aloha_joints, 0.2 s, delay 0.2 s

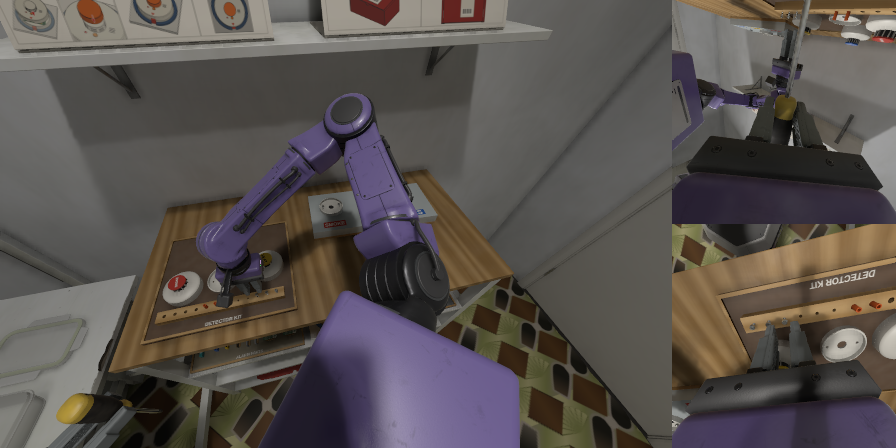R joints 124 49 42 125 -62 -73 134, 406 -200 81, -1 -1 -100, 76 65 -1, 20. L joints 79 74 76 122 14 -47 -103, 397 82 193, 0 -100 -6, 100 1 0, 29. Torso joints 803. Base. Head -62 49. Camera 87 -68 646, 30 -58 -75, -89 -46 0
[1.383, 1.284, 1.328, 2.126, 0.242, -0.824, -1.793, 0.30, 2.168, 0.860, 0.738, 2.174, -1.080, -1.277, 2.339, 0.21, 0.803, 0.000, 0.000, 0.000, -1.091, 0.856]

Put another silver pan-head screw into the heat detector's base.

[1.382, 1.284, 1.328, 2.125, 0.244, -0.826, -1.794, 0.00, 2.149, 0.852, 0.735, 2.169, -1.108, -1.248, 2.339, 0.21, 0.803, 0.000, 0.000, 0.000, -1.090, 0.856]
